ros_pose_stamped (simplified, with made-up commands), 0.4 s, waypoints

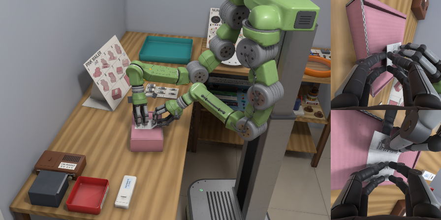R 504 -4 89, -10 38 -92, -26 88 39, 6, tips 19 -8 144, 18 14 147, -18 14 146, -18 -10 145. L 434 -5 94, 74 0 -67, 67 0 74, 0, tips 19 8 146, 18 -4 146, -18 -4 146, -18 8 146. Base. Camera 469 1315 1070, -5 -82 -57, -100 4 3
right_pose: {position: {x: 0.5042, y: -0.0043, z: 0.0887}, orientation: {x: 0.138, y: -0.970, z: -0.199, w: 0.025}}
right_gripper: {position: 0.0060}
right_thumb: {thumb_x: 0.0187, thumb_y: -0.0083, thumb_z: 0.1439}
right_index: {index_x: 0.0184, index_y: 0.0137, index_z: 0.1467}
right_middle: {middle_x: -0.0184, middle_y: 0.0137, middle_z: 0.1463}
right_ring: {ring_x: -0.0184, ring_y: -0.0098, ring_z: 0.1447}
left_pose: {position: {x: 0.4335, y: -0.0053, z: 0.0936}, orientation: {x: 0.646, y: 0.645, z: 0.289, w: 0.286}}
left_gripper: {position: 0.0000}
left_thumb: {thumb_x: 0.0189, thumb_y: 0.0081, thumb_z: 0.1457}
left_index: {index_x: 0.0184, index_y: -0.0037, index_z: 0.1463}
left_middle: {middle_x: -0.0184, middle_y: -0.0039, middle_z: 0.1461}
left_ring: {ring_x: -0.0184, ring_y: 0.0084, ring_z: 0.1459}
base: {forward: 0.0000, left: 0.0000, turn_left: 0.000}

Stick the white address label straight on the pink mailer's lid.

right_pose: {position: {x: 0.5016, y: -0.0031, z: 0.0785}, orientation: {x: 0.138, y: -0.970, z: -0.200, w: 0.028}}
right_gripper: {position: 0.0242}
right_thumb: {thumb_x: 0.0177, thumb_y: -0.0267, thumb_z: 0.1509}
right_index: {index_x: 0.0184, index_y: 0.0137, index_z: 0.1462}
right_middle: {middle_x: -0.0184, middle_y: 0.0140, middle_z: 0.1464}
right_ring: {ring_x: -0.0184, ring_y: -0.0226, ring_z: 0.1500}
left_pose: {position: {x: 0.4334, y: -0.0058, z: 0.0983}, orientation: {x: 0.645, y: 0.645, z: 0.290, w: 0.288}}
left_gripper: {position: 0.0033}
left_thumb: {thumb_x: 0.0189, thumb_y: 0.0125, thumb_z: 0.1458}
left_index: {index_x: 0.0184, index_y: -0.0081, index_z: 0.1464}
left_middle: {middle_x: -0.0184, middle_y: -0.0085, middle_z: 0.1460}
left_ring: {ring_x: -0.0184, ring_y: 0.0126, ring_z: 0.1456}
base: {forward: 0.0001, left: 0.0006, turn_left: 0.000}
